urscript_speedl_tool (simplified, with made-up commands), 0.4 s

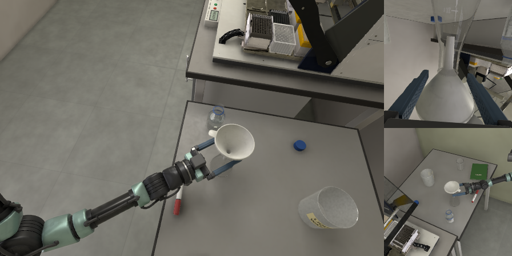R 145 555 255, 88 0 48, -48 0 88, 74. Camera 713, 4 86 50, 100 -5 0

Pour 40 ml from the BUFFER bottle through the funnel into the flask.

speedl(in_tool([0.001, 0.000, -0.094, 0.00, 0.00, 0.03]), a=5)
rq_move(0)
